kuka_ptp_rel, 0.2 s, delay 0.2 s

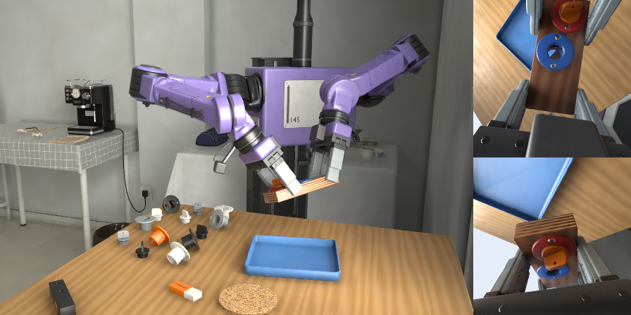R joints 120 73 53 102 109 65 78, 530 -280 124, 23 57 -79, -95 -5 -31, 64. L joints 117 -7 64 77 -55 -54 3, 520 -184 139, 31 -34 -89, -95 -5 -31, 63. Torso joints 683. Camera 1406 -712 406, -92 33 -21, 34 94 0

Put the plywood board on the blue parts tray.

R: GRIP(53.6)
L: PTP_REL {A1 0.05, A2 -0.09, A3 -0.08, A4 0.00, A5 0.01, A6 -0.01, A7 0.16}
L: GRIP(87.1)
